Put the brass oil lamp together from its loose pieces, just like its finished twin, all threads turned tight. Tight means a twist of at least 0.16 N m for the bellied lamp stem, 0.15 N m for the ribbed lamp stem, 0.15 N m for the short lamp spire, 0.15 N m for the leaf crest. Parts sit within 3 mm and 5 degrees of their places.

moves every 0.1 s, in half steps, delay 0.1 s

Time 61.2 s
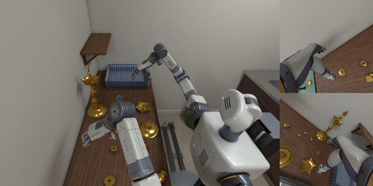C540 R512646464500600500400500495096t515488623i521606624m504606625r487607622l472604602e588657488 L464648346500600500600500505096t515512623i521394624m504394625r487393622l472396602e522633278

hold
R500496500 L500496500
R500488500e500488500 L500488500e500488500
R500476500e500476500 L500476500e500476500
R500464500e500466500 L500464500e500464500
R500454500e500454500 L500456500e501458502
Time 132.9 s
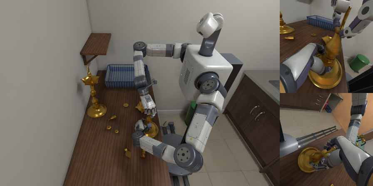C540 R525686421500600500565500424035t515522624i524571625m507572625r490540566l478539559e507623517 L525718420561564547554509417042t514481624i524421625m506428625r490459561l478460556e559653328

R501500497498392501500 Lt503484498m500508498r500500499
R499500498498388501500 Lt503484497i499508499m500509497l500500499
R499500498501390502500 Lt503483497m499510497r500499499
R500500500501390502500e511506396 L500500500t502482497i499509499r500499499l500500499
R500500500501390502500 Lt502481496i499510499m499511497r500499499
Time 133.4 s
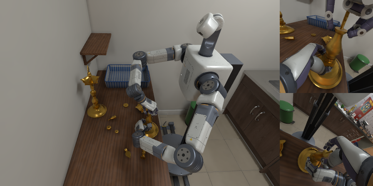C540 R526685421501600499599499511035t515522624i524571625m507572625r490540566l478539559e508629494 L525718420561564547554509416041t515480624i524421625m507428625r490458560l479460554e559653327

R500500500501400502500
R497500499502442504500 Lt503479495m499512496r500500499l500500499
R497500499502480504500 Lt503478495i499511499m499513496
Lt503477494i499511498r500500499l500499499
hold
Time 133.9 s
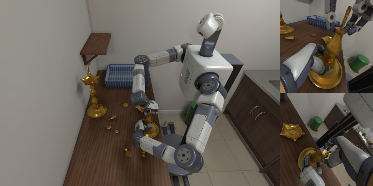C540 R526685420500600500584500554035t515522624i524571625m507572625r490540566l479539559e510628483 L525718420561564547554509416040t515480624i523422626m507428625r490458559l478459553e559653327

Lt503475493i499511498m499514495r500499499
R500500500500500500500t500502500i500497500m500498500 Lt503473493i499512498l500500499
R498500501500502500500t500504500i500495500m500495500
R498500501500504500500i500495500 Lt503472492i499513498m499516494r499500499
R500500500500508500500t500503500i500495500m500495500 Lt503471491
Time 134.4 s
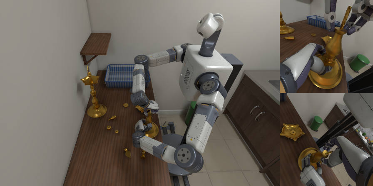C540 R525685421500600500585500553028t515525624i524567625m507569625r490540566l478539559e510628483 L525718420561564547554509417039t515480624i523422625m507428625r490457558l478459552e559653327

R500500500500512500500t500503500i500495500m500495500 Lt503469491i499514498m499517494r500500498
R500500500500526500500t500503500i500495500m499500500
R500502500500542500500t499500500i499499499m500499499
R498502501500568500500t500504499i499497499m500496498r500500499l500500499e490506558 Lt503469490i499514497r500499499l500499499
R497502499498590501500t501508498i499496498m500494498r500500497l501500497
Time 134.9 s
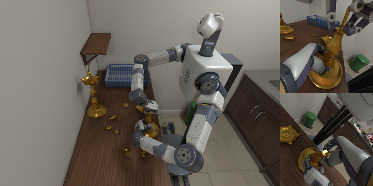C540 R526685421500600500595500531025t515526624i524564625m506568625r490540566l478539559e509629487 L525718420561564547554509416039t515479624i523422626m507428625r490457556l478459552e559653327

R497500499498584501500t501509498i499495499
R497500499499560498500i499493498m499493498r500500497
R496500497499542498500t501509498m500492498r500500497l501500498
R496500497500536500500l500500498e498498534
R496500497500536500500i498493498r500500497l500500498
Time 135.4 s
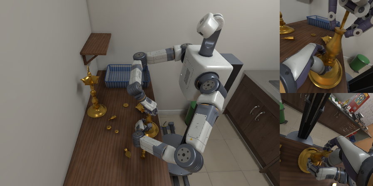C540 R526685421500600500596500470023t516528624i525564625m507567625r490540561l479540555e508632504 L525718420561564547554509417039t515478624i524422625m507428626r490457556l478458551e559653327

R497500499498538501500r500500497l500500498
R497500499498556501500l500501498 Li499515497m499519493
R496500497501584502500e502484570
R495500498500596500500t499510497r500501498l500501498
R496500500498592501500
